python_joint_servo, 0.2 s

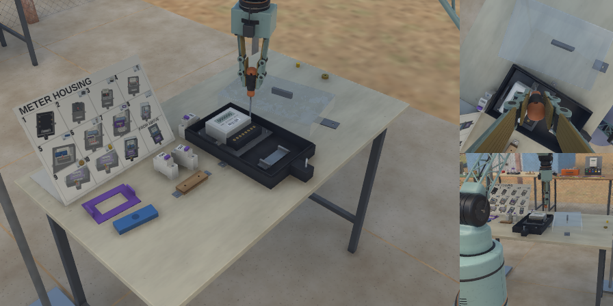R joints 6 47 80 0 53 -119, 933 -87 192, 0 0 -100, -92 -40 0, 31. Torso joints 158. Camera 82 963 966, 52 -58 -62, -74 -67 0
arm.servo_j([0.097, 0.819, 1.398, 0.001, 0.929, -2.076])
arm.gripper.move(0.031)
torso.move(0.158)

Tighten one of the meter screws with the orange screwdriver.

arm.servo_j([0.097, 0.819, 1.394, -0.001, 0.932, -2.433])
arm.gripper.move(0.022)
